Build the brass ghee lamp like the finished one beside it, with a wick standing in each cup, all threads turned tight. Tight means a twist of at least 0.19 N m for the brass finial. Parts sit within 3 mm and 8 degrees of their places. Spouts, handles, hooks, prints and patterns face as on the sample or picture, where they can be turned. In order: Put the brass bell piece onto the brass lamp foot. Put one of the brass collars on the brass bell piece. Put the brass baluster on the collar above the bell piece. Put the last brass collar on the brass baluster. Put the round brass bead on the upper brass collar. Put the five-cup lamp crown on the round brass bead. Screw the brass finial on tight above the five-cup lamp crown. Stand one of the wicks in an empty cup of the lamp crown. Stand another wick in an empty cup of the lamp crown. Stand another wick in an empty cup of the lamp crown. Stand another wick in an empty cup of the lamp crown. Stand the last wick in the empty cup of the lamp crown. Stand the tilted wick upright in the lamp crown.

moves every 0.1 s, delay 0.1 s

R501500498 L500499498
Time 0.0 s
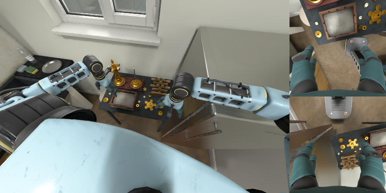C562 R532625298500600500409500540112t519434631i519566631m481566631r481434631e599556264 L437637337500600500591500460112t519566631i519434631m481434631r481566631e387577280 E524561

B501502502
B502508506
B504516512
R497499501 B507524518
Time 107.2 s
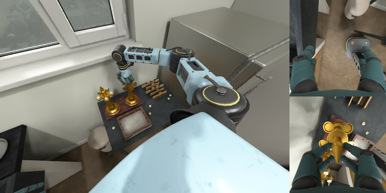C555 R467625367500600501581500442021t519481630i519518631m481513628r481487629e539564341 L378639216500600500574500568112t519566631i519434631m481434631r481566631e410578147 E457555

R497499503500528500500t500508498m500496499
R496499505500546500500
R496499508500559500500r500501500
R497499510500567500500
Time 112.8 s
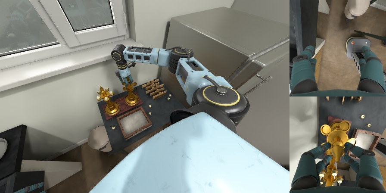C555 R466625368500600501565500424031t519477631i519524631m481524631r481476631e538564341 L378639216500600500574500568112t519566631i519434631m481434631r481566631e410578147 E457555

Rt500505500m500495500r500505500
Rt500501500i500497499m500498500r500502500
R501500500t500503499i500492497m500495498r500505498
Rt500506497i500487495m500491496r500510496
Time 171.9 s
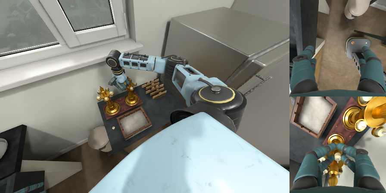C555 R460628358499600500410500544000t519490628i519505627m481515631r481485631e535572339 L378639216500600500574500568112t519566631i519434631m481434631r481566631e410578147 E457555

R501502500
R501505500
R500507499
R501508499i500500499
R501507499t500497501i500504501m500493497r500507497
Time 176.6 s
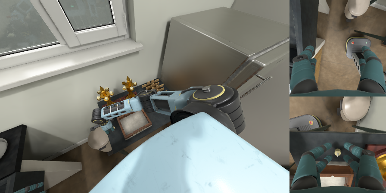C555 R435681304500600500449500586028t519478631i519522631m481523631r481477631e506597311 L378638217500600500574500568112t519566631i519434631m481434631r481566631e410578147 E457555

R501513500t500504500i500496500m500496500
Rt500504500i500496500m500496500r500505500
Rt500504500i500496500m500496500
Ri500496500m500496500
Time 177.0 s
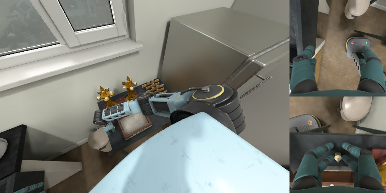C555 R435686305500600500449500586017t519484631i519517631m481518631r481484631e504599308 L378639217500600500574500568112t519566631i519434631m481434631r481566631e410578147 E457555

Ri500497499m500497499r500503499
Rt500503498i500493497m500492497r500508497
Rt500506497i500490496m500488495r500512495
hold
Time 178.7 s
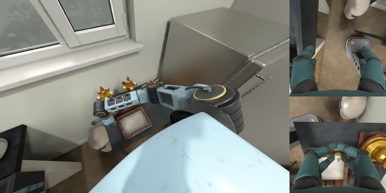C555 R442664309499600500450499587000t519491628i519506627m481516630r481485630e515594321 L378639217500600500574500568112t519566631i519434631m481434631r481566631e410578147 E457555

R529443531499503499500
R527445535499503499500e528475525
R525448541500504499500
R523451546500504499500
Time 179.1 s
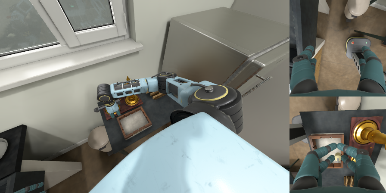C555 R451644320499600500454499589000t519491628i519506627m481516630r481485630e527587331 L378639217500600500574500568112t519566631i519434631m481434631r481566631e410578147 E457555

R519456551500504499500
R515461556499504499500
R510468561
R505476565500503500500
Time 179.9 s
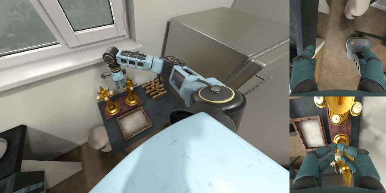C555 R457624362500600499461501592000t519491628i519506627m481516630r481485630e531574338 L378638216500600500574500568112t519566631i519434631m481434631r481566631e410578147 E457555

R494509531501501500500
R497508519
R499505509
hold
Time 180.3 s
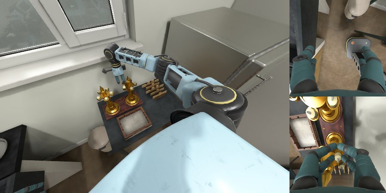C555 R455627372500600498462502593000t519491628i519506627m481516630r481485630e524572337 L378639216500600500574500568112t519566631i519434631m481434631r481566631e410578147 E457555

hold
R501500500
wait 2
R500502500501500501500
R500505500
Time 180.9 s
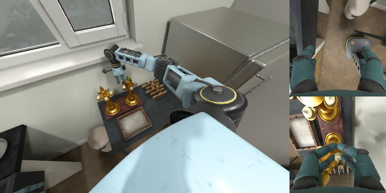C555 R455628373500600499462501593000t519491628i519506627m481516630r481485630e523572337 L378639216500600500574500568112t519566631i519434631m481434631r481566631e410578147 E457555

R500507500
R501508500
R501507500t500497501i500504501m500493497r500507497
R502506500t500491502i500511503m500501499r500499499
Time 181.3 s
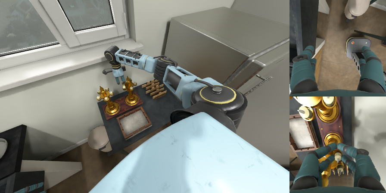C555 R454630373499600500462500593000t519491628i519506627m481516630r481485630e522573337 L378639216500600500574500568112t519566631i519434631m481434631r481566631e410578147 E457555

Rt500488503i500515504m500506501r500493501
Rt500490502i500513503m500506501r500493501
Rm500505501r500494501
hold
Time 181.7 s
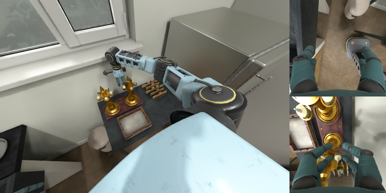C555 R455632374499600500462500593025t519479631i519520631m481521631r481480631e522573336 L378639216500600500574500568112t519566631i519434631m481434631r481566631e410578147 E457555

Rm500501500
Rr500498500
hold
R501500499
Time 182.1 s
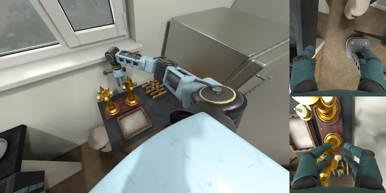C555 R455631374499600500462500593028t519478631i519522631m481522631r481478631e522573336 L378639216500600500574500568112t519566631i519434631m481434631r481566631e410578147 E457555

hold
R501497499t500489500i500511500m500511500r500488500
R501492500t500484500i500516500m500516500r500480499
R501485499r500483500
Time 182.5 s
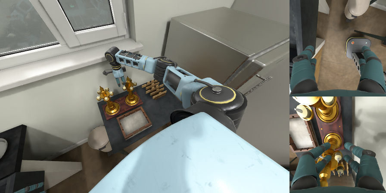C555 R455631373499600500462500593038t519472631i519527631m481527631r481473631e522573336 L378639216500600500574500568112t519566631i519434631m481434631r481566631e410578147 E457555

R502480497e500490505
R503477490r500498500
R505476479500501500500r500502500
R510477466
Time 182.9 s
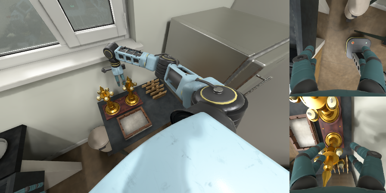C555 R455624371499600500462499593059t519462631i519537631m481538631r481460631e524571338 L378639216500600500574500568112t519566631i519434631m481434631r481566631e410578147 E457555

R518478453499502500500
R528482446499503499500
R540489446499504499500
R550497452499505499500
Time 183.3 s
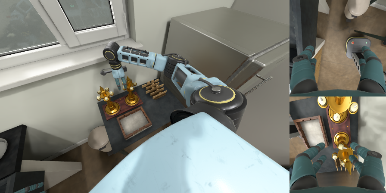C555 R460618358499600501464499593059t519462631i519538631m481538631r481461631e535571339 L378639216500600500574500568112t519566631i519434631m481434631r481566631e410578147 E457555

R558505461499505500500
R563511472499505500500e563489491
R567516481498504499500
R568519488498504499500
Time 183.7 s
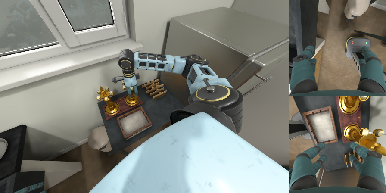C555 R481619343499600502470498595059t519462631i519538631m481538631r481461631e555571337 L378639216500600500574500568112t519566631i519434631m481434631r481566631e410578147 E457555

R568521494499504499500
R568523500499505499500
R567523505499505499500
R567523509499504499500
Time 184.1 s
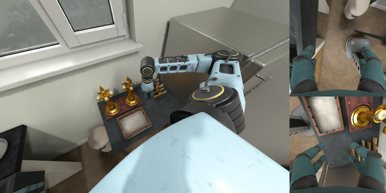C555 R504627341499600501475499597059t519462631i519538631m481538631r481461631e577560330 L377639217500600500574500568112t519566631i519434631m481434631r481566631e410578147 E457555

R566523512500504500500
R566522514500503500500
R566521516500503500500
R563518518500503499500e511476482
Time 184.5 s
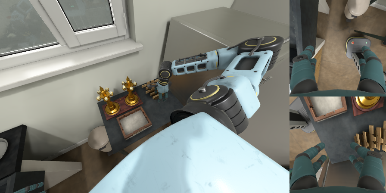C555 R528635346499600500480500598059t519462631i519538631m481538631r481461631e589545320 L377639217500600500574500568112t519566631i519434631m481434631r481566631e410578147 E457555

R557514518e509483485
R546509515
R533505511
R521502506
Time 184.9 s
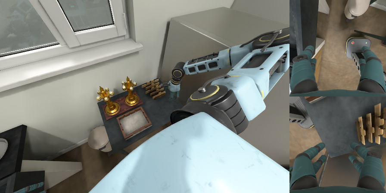C555 R546641352500600500482500598059t519462631i519538631m481538631r481461631e592537314 L377639217500600500574500568112t519566631i519434631m481434631r481566631e409578147 E457555

R510500503500501500500
hold
hold
hold
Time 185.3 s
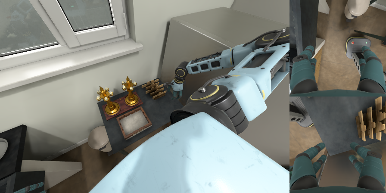C555 R550641353500600500483500598059t519462631i519538631m481538631r481461631e593536313 L377639217500600500574500568112t519566631i519434631m481434631r481566631e409578147 E457555

hold
hold
R499500498
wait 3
R498495496t500505500i500495500m500495500r500505500
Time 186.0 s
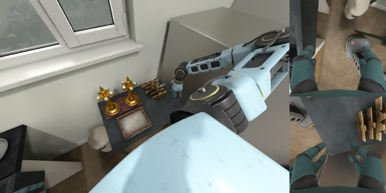C555 R550641353500600500483500598059t519462631i519538631m481538631r481461631e593536314 L377639217500600500574500568112t519566631i519434631m481434631r481566631e409578147 E457555

R494490493501498500500t500512500i500488500m500488500r500512500
R486482487501494499500t500512500i500488500m500488500r500512500
R477474480500489499500t500510500i500489500m500489500r500512500
R467467475500484499500t500504499i500495499m500494499r500506499
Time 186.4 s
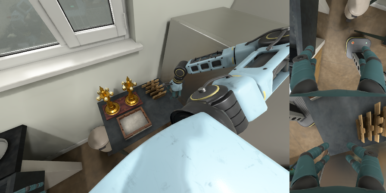C555 R547637350500600501478499598038t519473631i519528631m481528631r481472631e593535312 L377639217500600500574500568112t519566631i519434631m481434631r481566631e409578147 E457555

R459463472500479499500t500503500i500496500m500496500r500504500
R453463473500475499500t500503499i500496499m500496499r500504499
R449464475500472499500t500506499i500492498m500492498r500508498
R446467480500470498500t500501500i500498500m500498500r500502500
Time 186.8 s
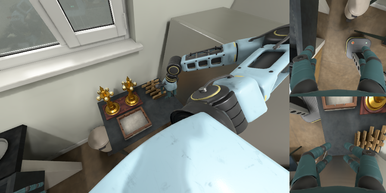C555 R532624341502600502454499589028t519478630i519522630m481522631r481478631e593533312 L377639217500600500574500568112t519566631i519434631m481434631r481566631e409578148 E457555

R444470484501469498500t500499501i500502501m500502501r500498501
R442474490501468499500r500497501
R440478495501467499500
R439483502501467499500t500499500
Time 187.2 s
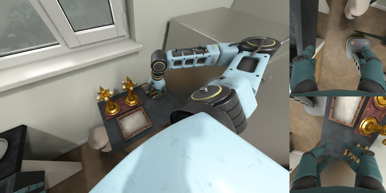C555 R515615337503600503428500569027t519478631i519521631m481521631r481478631e587546322 L377639217500600500574500568112t519566631i519434631m481434631r481566631e410578148 E457555

R438488507501467499500
R439494513501468500500e435542526
R440499517502470500500
R446504521502473500500
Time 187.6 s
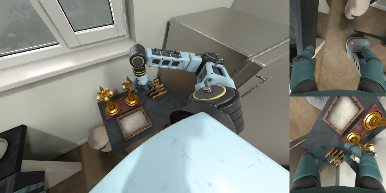C555 R491610340503600505405501531029t519477631i519522631m481522631r481478631e568566334 L377639217500600500574500568112t519566631i519434631m481434631r481566631e410578147 E457555

R452508522502476500500
R462510521502481501500
R470511519502486501500
R476512518502489501500
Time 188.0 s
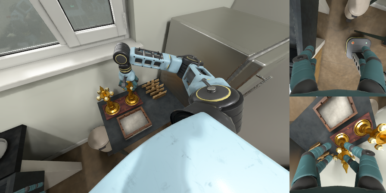C555 R474612348501600508400501504029t519477631i519522631m481522631r481478631e550572338 L378638216500600500574500568112t519566631i519434631m481434631r481566631e410578147 E457555

R478512519501490501500
R479514519501491501500
R480515519501493501500
R484513516
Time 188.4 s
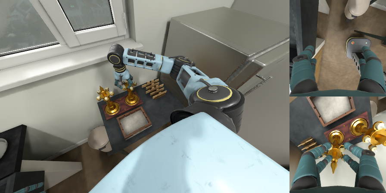C555 R467616353500600508400501493029t519477631i519522631m481522631r481478631e542574338 L378638216500600500574500568112t519566631i519434631m481434631r481566631e410578147 E457555

R489511512
hold
R499503503
hold
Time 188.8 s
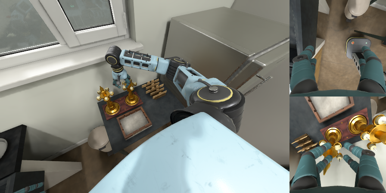C555 R462620358499600509401500490029t519477631i519522631m481522631r481478631e537575338 L378638216500600500574500568112t519566631i519434631m481434631r481566631e410578147 E457555

R501500500500500500500
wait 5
R502499500
hold
hold
hold
R501503499
R501507499
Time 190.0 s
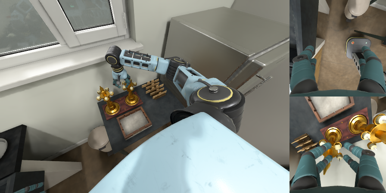C555 R462620359499600509401500490029t519477631i519522631m481522631r481478631e537575338 L378638216500600500574500568112t519566631i519434631m481434631r481566631e410578147 E457555

R501514499
R501519499
R501522499
R502521499t500505500i500495500m500495500r500504500
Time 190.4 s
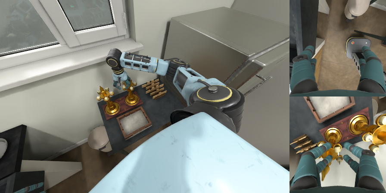C555 R462624359499600509401500490029t519477631i519522631m481522631r481478631e537576338 L378638216500600500574500568112t519566631i519434631m481434631r481566631e410578147 E457555

R501517499
R501512500500499501500t500505500i500495500m500495500r500504500
Rt500505500i500495500m500495500r500504500
R502502500t500504500i500496500m500496500r500504500
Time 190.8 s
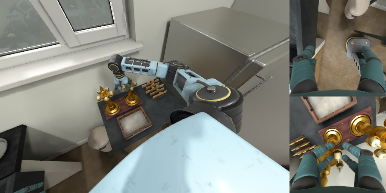C555 R462631358499600509401500490020t519482631i519518631m481518631r481481631e537578337 L378638216500600500574500568112t519566631i519434631m481434631r481566631e410578147 E457555

R502500500500500500500t500501500i500499500m500498500r500501500
Rt500503499i500495498m500494498r500505498
Rt500505497i500491496m500489495r500510496
Rt500507497i500489496m500487495r500512496
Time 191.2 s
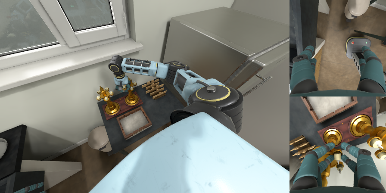C555 R462632358499600509401500489013t519486631i519515631m481516631r481483631e538578337 L378638216500600500574500568112t519566631i519434631m481434631r481566631e410578147 E457555

Ri500492497m500488495
hold
Rt500501500i500498499r500511496
hold
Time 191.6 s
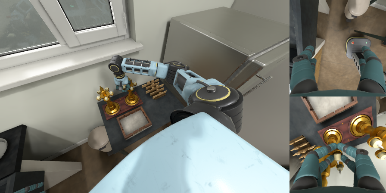C555 R462632358499600509401500489000t519492628i519506627m481514630r481484631e538578336 L378638216500600500574500568112t519566631i519434631m481434631r481566631e410578147 E457555

R501497499
R501494499
R501492499502500500500t500500499i500499500m500489496
R501492499504501501500t500500499m500490496r500510496
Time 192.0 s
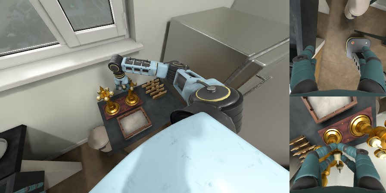C555 R462631358499600509401500489000t519491628i519506627m481514630r481484631e538578337 L378638216500600500574500568112t519566631i519434631m481434631r481566631e410578147 E457555

R501493498507501501500t500499500i500500499
R501496497509501501500t500501500i500499499m500489496r500511496
R501499497513501501500
R501502497517502501500
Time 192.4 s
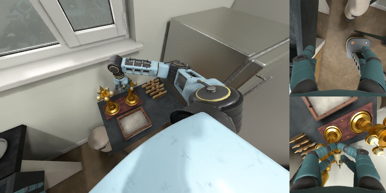C555 R462629358498598518400500490000t519491628i519506627m481514630r481484631e539578337 L378638216500600500574500568112t519566631i519434631m481434631r481566631e410578147 E457555

R501503497522502502500
R501504496525503502500
R501505496527503502500
R501505496528503502500
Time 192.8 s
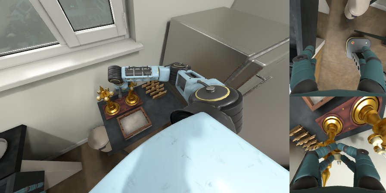C555 R462630358498590543400500493000t519491628i519506627m481514630r481484631e540579336 L378638216500600500574500568112t519566631i519434631m481434631r481566631e410578147 E457555

R500505497527502502500
R500504497526502502500
R500504498523502501500
R501503499519502501500e489506496
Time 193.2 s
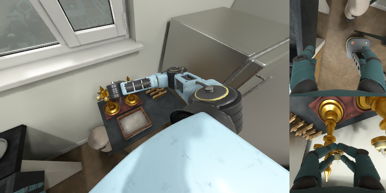C555 R462631358498571570400500497000t519491628i519506627m481514630r481484631e538583334 L378638217500600500574500568112t519566631i519434631m481434631r481566631e410578147 E457555

R501502499514502501500
R501501499510501501500
R501501499
hold
